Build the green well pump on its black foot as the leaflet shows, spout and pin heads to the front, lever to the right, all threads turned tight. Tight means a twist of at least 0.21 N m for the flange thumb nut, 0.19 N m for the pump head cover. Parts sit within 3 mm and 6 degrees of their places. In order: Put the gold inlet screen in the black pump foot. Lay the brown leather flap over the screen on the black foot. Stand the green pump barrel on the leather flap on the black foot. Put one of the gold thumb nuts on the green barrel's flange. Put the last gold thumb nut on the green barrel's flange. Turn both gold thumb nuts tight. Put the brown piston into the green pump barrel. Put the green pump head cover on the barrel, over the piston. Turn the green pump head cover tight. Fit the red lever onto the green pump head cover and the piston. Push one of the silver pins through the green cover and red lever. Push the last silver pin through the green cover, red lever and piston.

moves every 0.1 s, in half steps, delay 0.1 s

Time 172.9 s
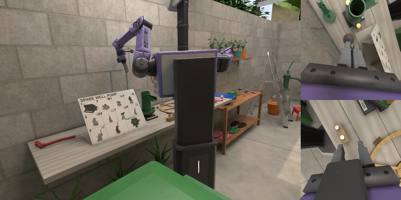C513 R546583590454587481463500593036e645498582 L455519602526597496489499401008e490448539

L546440528501624498500
L544446522501624498500
L541454512503624500500
L541460505503624500500e514502501
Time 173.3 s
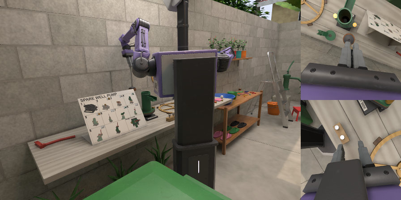C513 R546583590454587481463500593036e645498582 L463510606518596480429499430008e488450541

L544466494503622500500
L547474487500622500500
L551484480500622500500e520480462
L557496472500622500500e519474450
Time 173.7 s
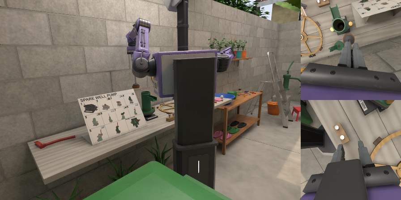C513 R546583590454587481463500593036e645498582 L469506606502597474401500490008e492449538

L562506466498620499500e503468438
L564516462498612499500e497468436
L560522464498596499500
L553526471498576499500
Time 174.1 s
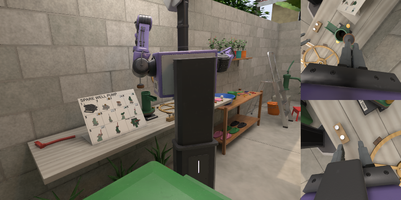C513 R546582590454587481463500593036e645498582 L479507601486597478414499552008e493444529

L537524480498550499500
L521520488498530499500
hold
L502504497
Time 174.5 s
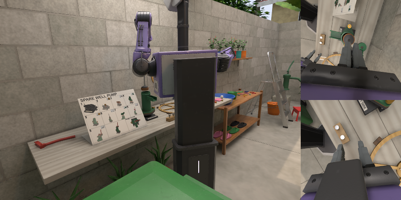C513 R546583590454587481463500593036e645498582 L485511598480596483432500574008e493442525

hold
hold
hold
hold
L504498498
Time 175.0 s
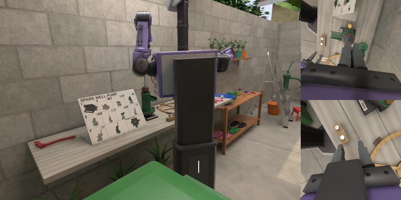C513 R546583590454587481463500593036e645498582 L485512598480597483433500575008e493442525

hold
L504502495
L504504495
L504508495
L502508497
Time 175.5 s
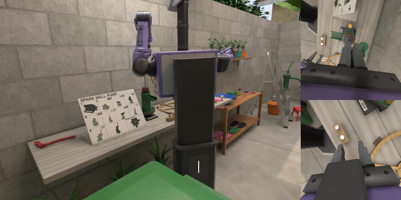C513 R546583590454587481463500593036e645498582 L485513597480597483433500575008e493442525

L501510498
L500510500
L500512500
L500510500
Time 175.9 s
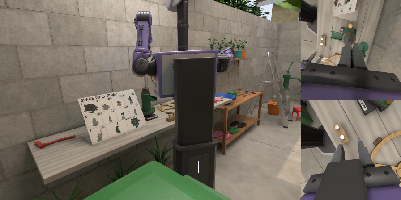C513 R546583590454587481463500593036e645498582 L485515597480597483433500574008e493442525

L501508498
L501506498
L501502498
hold
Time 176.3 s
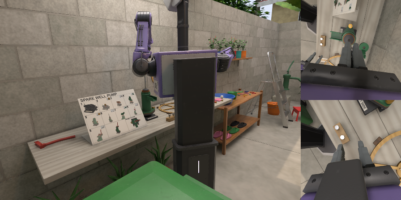C513 R546583590454587481463500593036e645498582 L485516597480597483433500575008e493443525

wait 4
L500496497
hold
hold
hold
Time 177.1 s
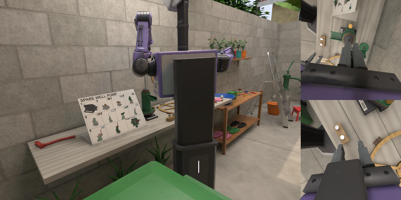C513 R546583590454587481463500593036e645498582 L485517597480597483433500575008e493442525

hold
L500506500
L500518500
L500538500
L500558500500500500500e490506517
L500578500e478508526
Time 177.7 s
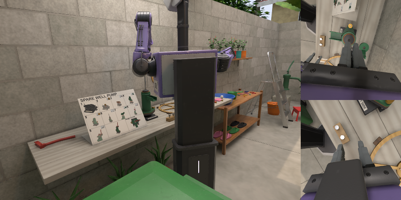C513 R546583589454587481463500593036e645498582 L485520597480597483433500574008e493443527

L500592500e478512534
L500600500
L501604498
L501598498
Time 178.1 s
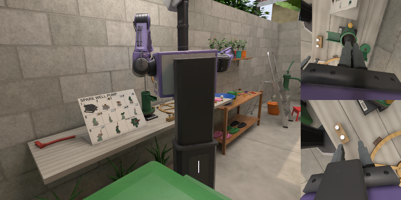C513 R546582589454587481463500593036e645498582 L485535597480597483433499574008e491445532

L501586498
L501568498
L500550500
L501532498
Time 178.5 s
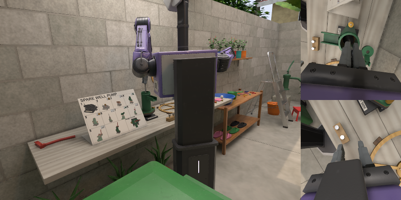C513 R546583590454587481463500593036e645498582 L485549597480597483433499575008e491448538

L500518500
L501508498
hold
hold
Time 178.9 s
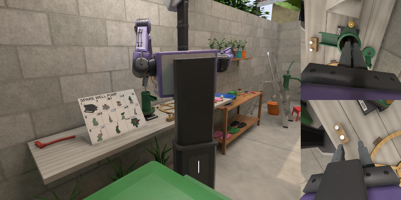C513 R546582590454587481463500593036e645498582 L485552597480597483433500575008e491449540

hold
hold
L500500500500502500522
hold
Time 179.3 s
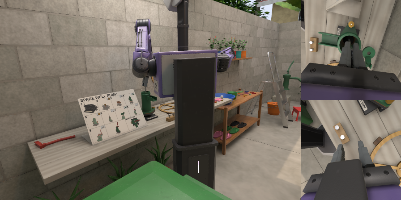C513 R546583589454587481463500593036e645498582 L485552597480597483433500575010e491449540

hold
hold
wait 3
L500492500501500498500
L500480500
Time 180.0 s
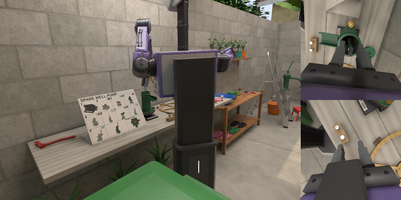C513 R546583589454587481463500593036e645498582 L485552597480597483434500575030e491449540

L499460504502500497500
L498446513504500495528
L495444538509500491500
L492452569513500485500
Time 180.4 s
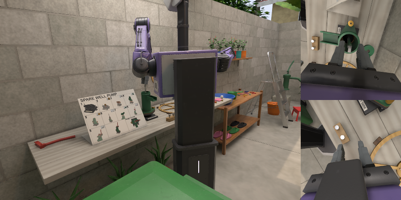C513 R546582589454587481463500593036e645498582 L485545599483597485434500575058e489447537

L491484602520500475500
L493522626528498468500
L494570634532498462500
L500606630536498460500
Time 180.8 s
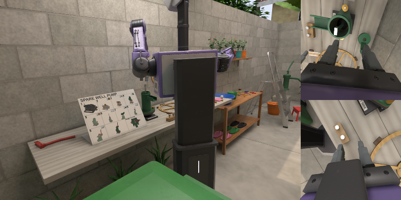C513 R546582589454587481463500593036e645498582 L484546617498600498434500575058e480452544

L500636616534498463500
L498654602529498469500
L490664589524498478500
L485666578516500484500
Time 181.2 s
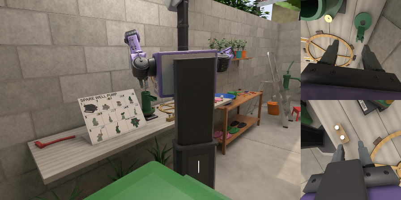C513 R546582589454587481463500593036e645498582 L484568634516598513433501574058e470468557

L482654566511500491500
L480636552
L484604536
L489572522
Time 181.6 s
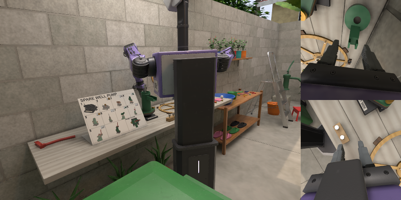C513 R546583590454587481463500593036e645498582 L481590643520597517433501574058e466487567

L496540512
hold
hold
hold
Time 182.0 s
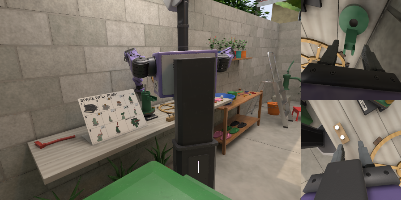C513 R546582589454587481463500593036e645498582 L480595645520596518433500574058e467492568

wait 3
L500504500
L502508501
L502516501
L502524501
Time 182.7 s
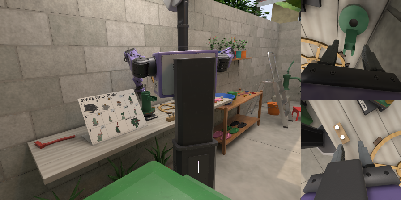C513 R546582589454587481463500593036e645498582 L480596645520596518433500574058e467493569

L502536501
L502546501
L503556500
L500558500
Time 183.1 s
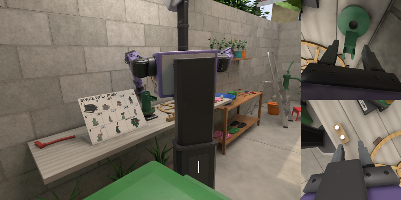C513 R546582589454587481463500593036e645498582 L481602645520596518433500574058e467498570

L500556500
L498548499
L501538498
L500526500
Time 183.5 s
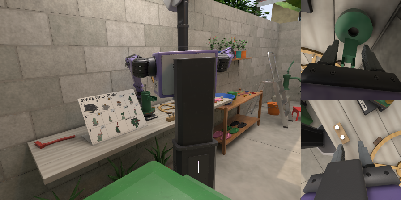C513 R546582589454587481463500593036e645498582 L481610645520596518433500574058e468505571

L500516500
hold
hold
hold
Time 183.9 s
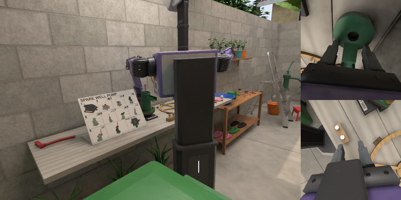C513 R546582589454587481463500593036e645498582 L481613645520596518433500574058e468506571

L500500500499500502461
hold
hold
L500500500500500500500
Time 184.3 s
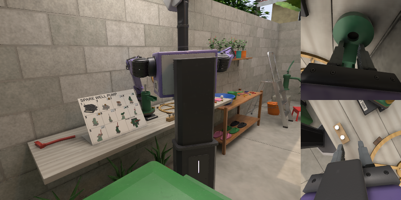C513 R546582589454587481463500593036e645498582 L481613645519597517433500574034e468506571

hold
hold
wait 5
L500494500
L502484501
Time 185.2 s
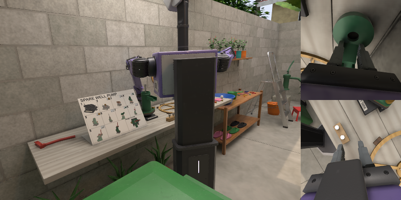C513 R546582589454587481463500593036e645498582 L481613645519597518433500574034e468506571

L503466500
L507442500
L514414495
L521388491
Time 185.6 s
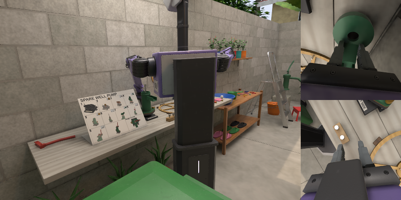C513 R546583590454587481463500593036e645498582 L481607645519597517433500574034e468500571

L531368485
L537354480
L539346474500502500500
L536340467
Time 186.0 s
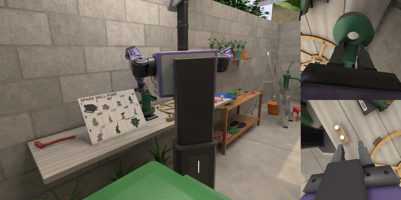C513 R546583590454587481463500593036e645498582 L486586643519597518433500574034e470483566

L529338459500504500500
L523338455e509390430
L516340447498504499500e505396422
L512344439e503404414
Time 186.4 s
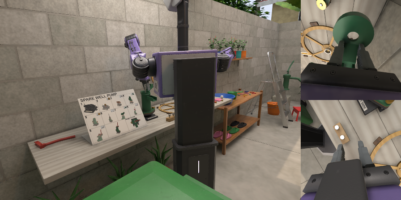C513 R546583590454587481463500593036e645498582 L490561636519597517434500575034e471465555

L509352425500504500500
L507366411500504500500
L504390395
L502420381498504499500
